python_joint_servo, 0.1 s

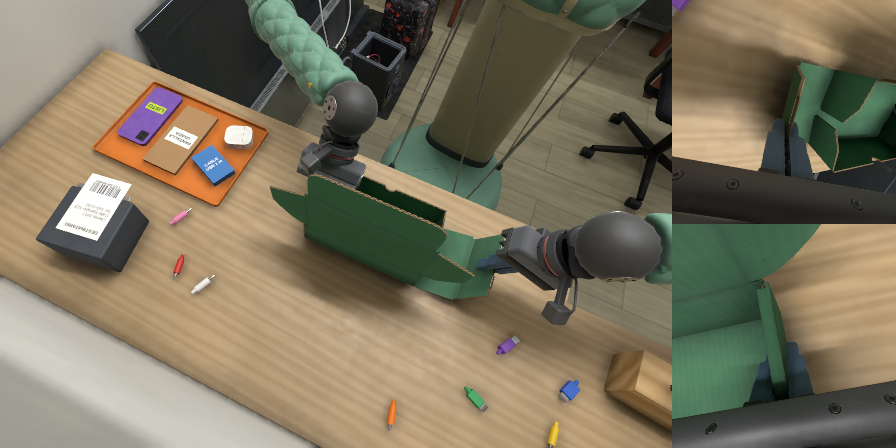R joints 35 42 -52 118 29 -83 50, 736 -167 23, 52 5 -85, 12 -99 2, 9. L joints 78 53 -97 115 86 -56 67, 684 147 68, 5 -41 -91, 11 -90 41, 2. Torso joints 739. Base. Camera 1015 1 677, -38 -17 -91, -52 85 6
right.servo_j([0.619, 0.728, -0.908, 2.052, 0.503, -1.441, 0.865])
right.gripper.move(0.009)
left.servo_j([1.366, 0.923, -1.691, 2.002, 1.499, -0.971, 1.165])
left.gripper.move(0.002)
torso.move(0.739)
base.move(0.000, 0.000, 0.000)

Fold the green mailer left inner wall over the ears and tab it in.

right.servo_j([0.614, 0.728, -0.916, 2.052, 0.471, -1.432, 0.870])
right.gripper.move(0.007)
left.servo_j([1.434, 0.853, -1.702, 2.008, 1.472, -1.110, 1.270])
left.gripper.move(0.000)
